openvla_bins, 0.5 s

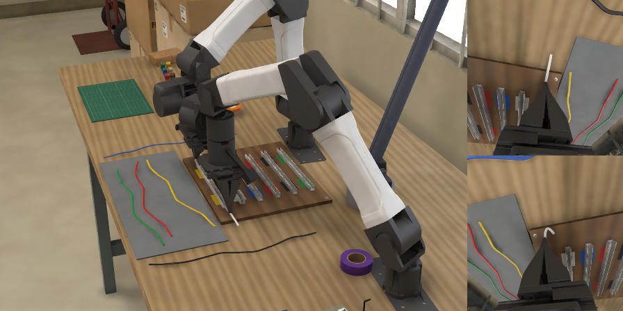R -91 -3 1828, 3 88 48, 95 -18 27, 0. L -9 108 1613, 3 89 45, -95 16 -27, 0. Camera 862, -2 -89 -46

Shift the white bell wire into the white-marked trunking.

151 105 127 135 124 131 0 153 107 129 121 130 128 0
